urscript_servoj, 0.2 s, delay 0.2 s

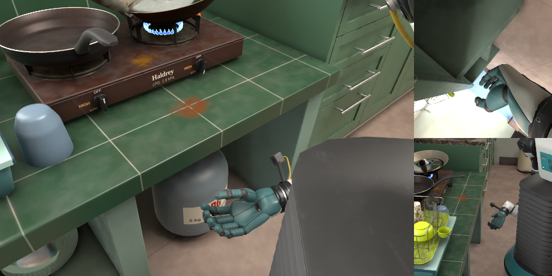R joints -26 9 91 -24 43 -163, 314 -219 533, 76 38 53, 52 12 -84, 30, tips 15 25 124, 21 69 125, 4 69 125, -12 70 122, -27 72 109. Torso joints 113. Camera 298 181 1041, 6 -76 -64, -100 -9 2
servoj([-0.4597, 0.1638, 1.5816, -0.4169, 0.7575, -2.8425])
rq_move(176)
set_thumb([0.015, 0.025, 0.124])
set_index([0.021, 0.069, 0.125])
set_middle([0.004, 0.069, 0.125])
set_ring([-0.012, 0.070, 0.122])
set_little([-0.027, 0.072, 0.109])
set_torso([0.113])

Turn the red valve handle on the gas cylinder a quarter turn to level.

servoj([-0.3971, 0.1498, 1.4432, -0.2374, 0.8838, -2.6970])
set_thumb([0.015, 0.024, 0.124])
set_middle([0.004, 0.070, 0.125])
